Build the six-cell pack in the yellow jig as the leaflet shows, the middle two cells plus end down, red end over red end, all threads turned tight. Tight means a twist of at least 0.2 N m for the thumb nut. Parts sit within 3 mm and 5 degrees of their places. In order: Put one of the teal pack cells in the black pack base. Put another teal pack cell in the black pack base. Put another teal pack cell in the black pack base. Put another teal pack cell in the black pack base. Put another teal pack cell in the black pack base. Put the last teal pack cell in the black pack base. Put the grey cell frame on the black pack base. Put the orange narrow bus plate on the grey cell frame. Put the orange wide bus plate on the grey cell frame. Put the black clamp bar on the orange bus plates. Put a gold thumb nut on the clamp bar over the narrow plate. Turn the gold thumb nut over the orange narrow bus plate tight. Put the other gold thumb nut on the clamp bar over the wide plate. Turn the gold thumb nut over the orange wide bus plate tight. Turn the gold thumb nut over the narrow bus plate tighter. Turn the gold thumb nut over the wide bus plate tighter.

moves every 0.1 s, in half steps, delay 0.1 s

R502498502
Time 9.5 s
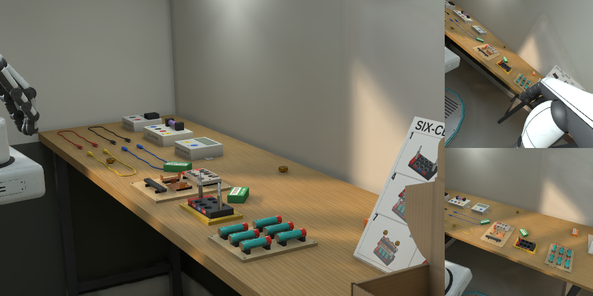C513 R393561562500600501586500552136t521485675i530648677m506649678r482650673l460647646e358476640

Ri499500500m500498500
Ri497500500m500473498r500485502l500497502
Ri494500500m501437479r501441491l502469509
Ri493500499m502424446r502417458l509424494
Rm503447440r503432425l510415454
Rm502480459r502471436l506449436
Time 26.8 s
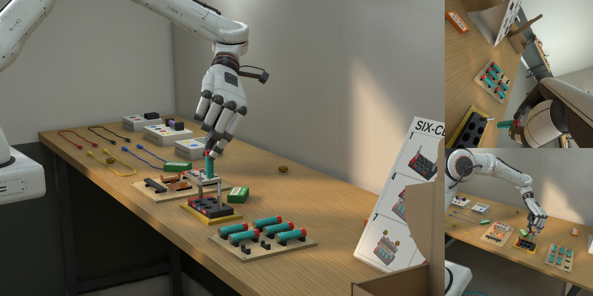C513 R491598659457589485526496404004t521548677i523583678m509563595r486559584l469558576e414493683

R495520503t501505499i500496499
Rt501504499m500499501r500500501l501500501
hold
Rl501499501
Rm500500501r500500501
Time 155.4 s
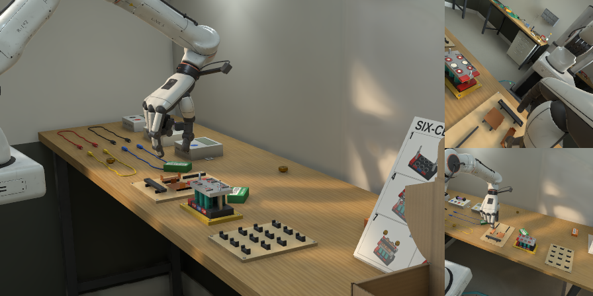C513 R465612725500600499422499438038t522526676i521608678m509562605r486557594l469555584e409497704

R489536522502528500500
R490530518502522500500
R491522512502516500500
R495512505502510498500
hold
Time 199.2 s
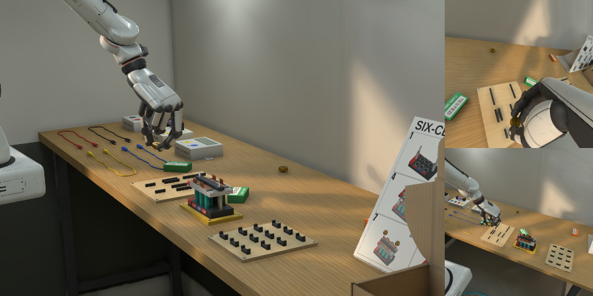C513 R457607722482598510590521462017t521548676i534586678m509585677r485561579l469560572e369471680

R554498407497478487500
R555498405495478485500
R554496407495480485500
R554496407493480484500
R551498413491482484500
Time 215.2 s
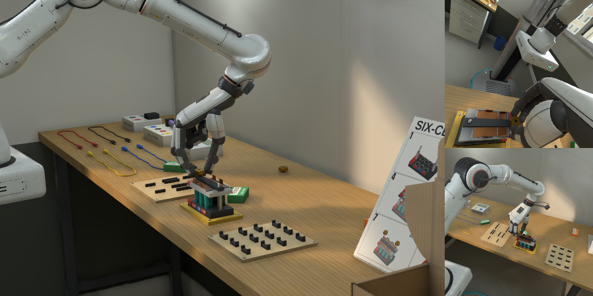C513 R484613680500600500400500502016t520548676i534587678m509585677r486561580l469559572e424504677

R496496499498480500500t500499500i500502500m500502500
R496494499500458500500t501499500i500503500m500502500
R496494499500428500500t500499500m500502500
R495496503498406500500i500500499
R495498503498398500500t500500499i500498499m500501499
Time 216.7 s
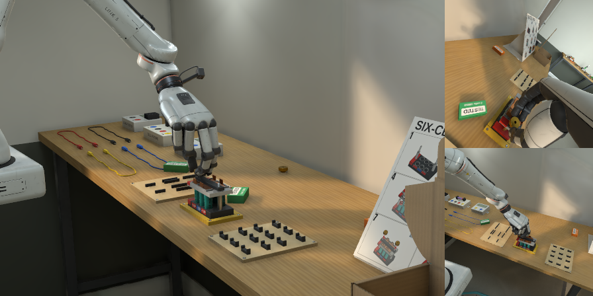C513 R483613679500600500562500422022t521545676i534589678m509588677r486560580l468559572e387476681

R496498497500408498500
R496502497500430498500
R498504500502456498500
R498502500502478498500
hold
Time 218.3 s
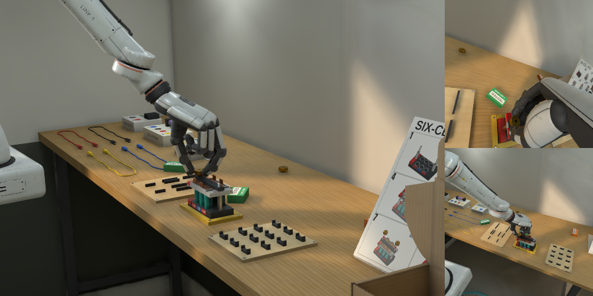C513 R482613679500600500599500485018t521548676i534589677m509586677r486557592l470556583e378473673

R500498502500574500500t501509498i499495499r500500496l501501496
R499500504500594500500t501510498i499495499r500500496
R499500504500600500500t502512497i499494499m500498499r500501496l500501497
R500500502500600502500t503513496i499494498m500497499r499501496l500501497
R500500502500600502500t503514496r499501496l500501497
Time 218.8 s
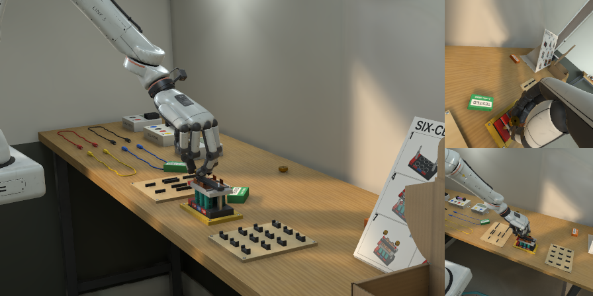C513 R482613679501600500569499428016t520548676i534588678m509584677r486557586l470557577e385475680

R500500502502602502500t503515496i498493498m499496499r499501496l500501497
R502502502502602502500l500501498
R502502500501602504500t504514496r500502498l500501499
R502500500501600504500i499492498l500501499
R502500498502600502500
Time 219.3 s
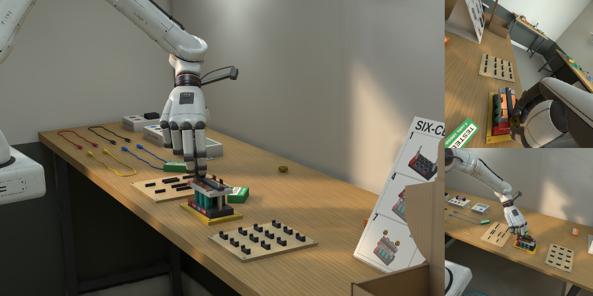C513 R482613680502600500492500400015t520549676i533588678m508583677r486558581l469559573e404486688

R503500496502602500500r499502499
R503500496502600500500
R503500496504600501500
R503500495504600501500
R501500494504598501500t503511497i499493498m500498499
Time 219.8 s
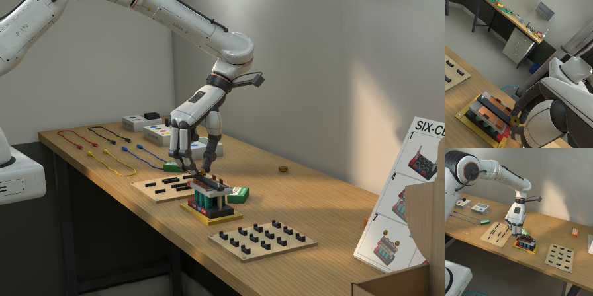C513 R483613681501600499410500456015t520549676i534588678m508583677r485561579l469559572e420500684

R499500494502562500500t501504499i500498499m500499500
Rt500499500i500501500m500501500
R498498498502490498500t501499500m500501500
R498494498502470498500t501499500i500502500m500502500
R496494499500440500500t501498500i500503500m500503500
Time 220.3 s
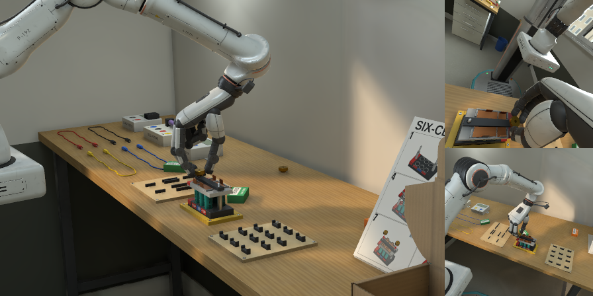C513 R484613680500600500400500498018t520547676i534589678m508584677r485561579l469559572e424503678

R496496501498412500500t501498500i500503500m500503500
R496498501498398500500i500501500
R496498501498394500500t500498500i500499500m500502500r500499502l500499502
R496498499496394499500t500498500m500502501r501497509l500497508
R496498499496394499500m501502501r501498506l500498505
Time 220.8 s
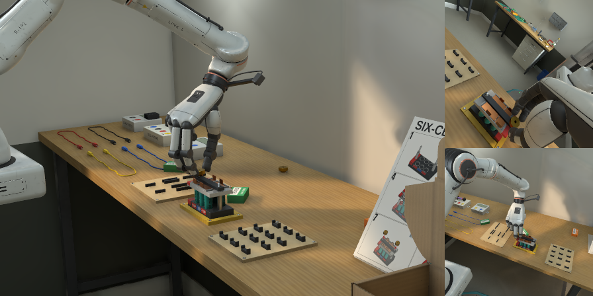C513 R483613680500600501430501428024t521544677i534591678m508588677r485561580l468559572e415496686

R496496499496396497500t501499500r501496506l501497505
R496496499498396498500r500498505l502498504
R495496497498398500500m500501500r500498504l502498504
R496498497498396498500r500500503l501500503
R496498497498398498500r500501502
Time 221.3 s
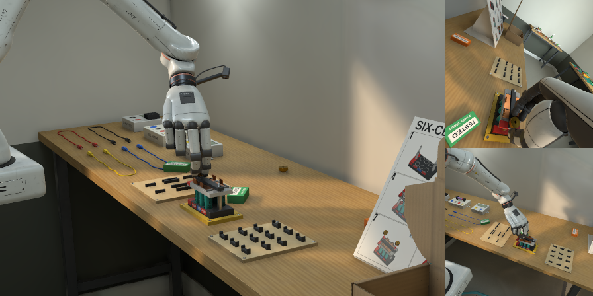C513 R483613680499600500521500402026t521542677i534591678m509590678r486556591l470555582e396481686

R496498497498400498500l500501502
R498498498500404498500r499501502
R498498498500404498500
R496498497500420498500
R496502497502446498500
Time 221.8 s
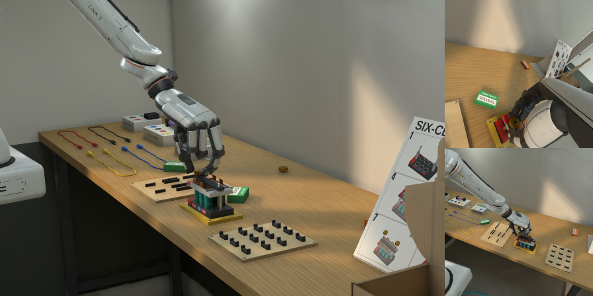C513 R483613679499600499591500460027t521543677i534591678m509590678r486557594l470555584e380474676

R498504498502470498500
R500500498
hold
hold
R498496500
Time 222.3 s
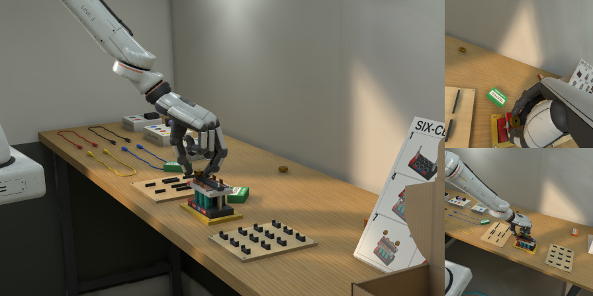C513 R482614679500600500599500486027t521543677i534591678m509590678r486557594l470555584e379473673

hold
Rt500505500i500495500m500495500
hold
Ri500495500m500495500
Rt500501499i499499499m500500499
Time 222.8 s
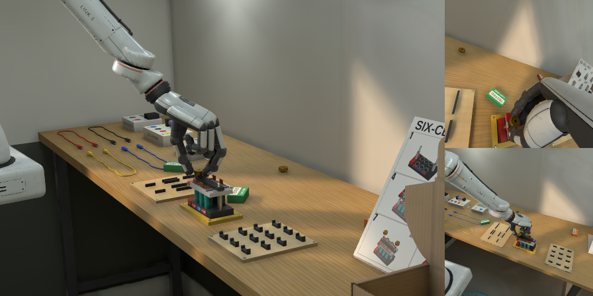C513 R482613679500600500599500485020t521546677i534588678m509587678r486557594l470555584e378473673

Rt500505499i499497499m500499499r500500498l500500498
Rt501509497i499495498m500497498r500500496l501500496
R498500500500524500500r500500496l501501496
R500500502500562500500t501509498i499493499m500496499r500500496l501501496
R500498502500588500500i498493498r500500496l501501496
R500498502500596500500t502511497m500497499r500501496
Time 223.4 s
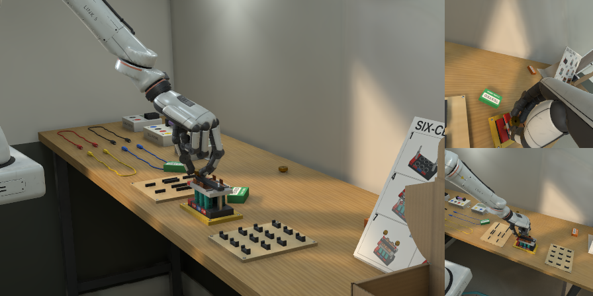C513 R482613679500600500590500456016t521548676i534587678m509584677r486557588l470557579e379474675

R499500504500600500500t502513496i499493497m500496498r500501496l500501497
R499500504500602502500i499493498r500501496l500501497
R500500502500602502500t503513496r500501496l500501497
R502500502502600502500r500501497l500501497
R502500502502600502500
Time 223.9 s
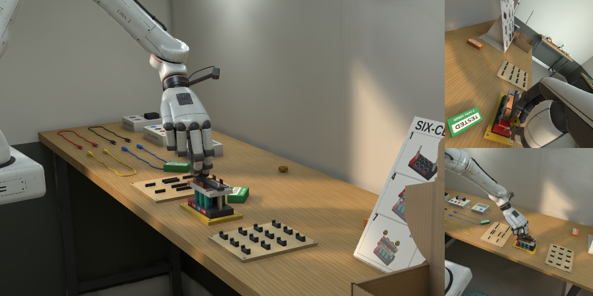C513 R482613680502600500518500402016t520548676i534587678m509584677r486558582l469558574e394480685

R502500500502600502500m499496499r499502498l500501499
R502500500502600502500
R502500498504600503500
R502500498504600503500i498492498r500502499
R503500496504602501500
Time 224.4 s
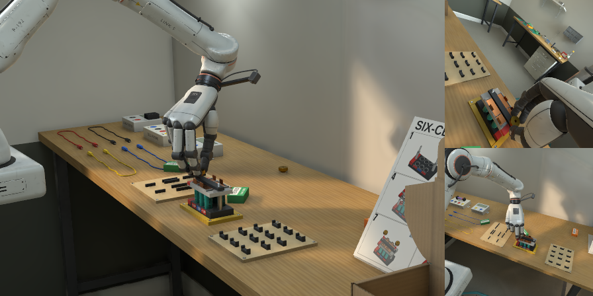C513 R483613680501600499431500428015t521548676i534587678m508583677r485560580l469559573e414494688

R501500496502600500500
R501500496504600501500
R501500496504578501500
R499498496504538501500
R498498498502510498500
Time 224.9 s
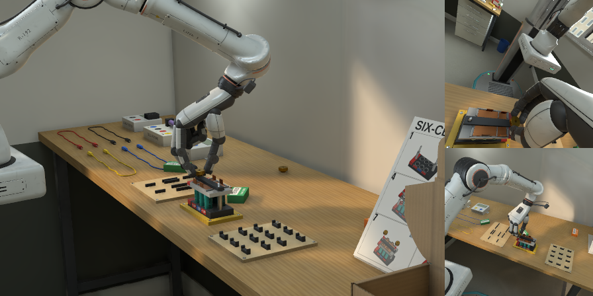C513 R484613680499600499400499501015t521548676i534587678m508583677r486561579l469559573e424504678

Rt503510497i499493498m500499499
Rt503508498i499494498
Rt501504499i499497499m500499500
Rt500501500i499500500m500499500
R498498498500490500500t500499500i500501500m500501500
R498494500500476500500t500499500i500502500m500502500
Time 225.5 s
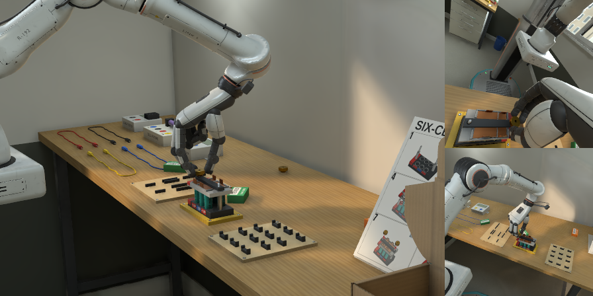C513 R484613680500600500400500502017t520547676i534588678m508583677r486561579l469559573e424504677

R498494500500452498500t500498500i500502500m500503500
R496496501498422498500t500498500i500503500m500502500
R495498503498402500500i500502500m500502500
R495498503498398500500r500500501l500500501
R494496499496396499500t501499500m500502500r500500504l500500504
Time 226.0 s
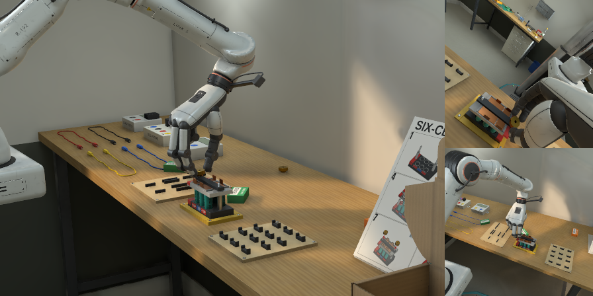C513 R483613680500600501419501442024t520544676i534591678m508587677r486561580l469559573e419499684

R494496499496394499500m501502500r500499506l501497507
R496496501496396499500i500499500m501502501r500498506l501498504
R496498499498396500500l501498506
R496498499498396498500t500499500r500496506l501499505
R496496497498398498500r500497505l501498504
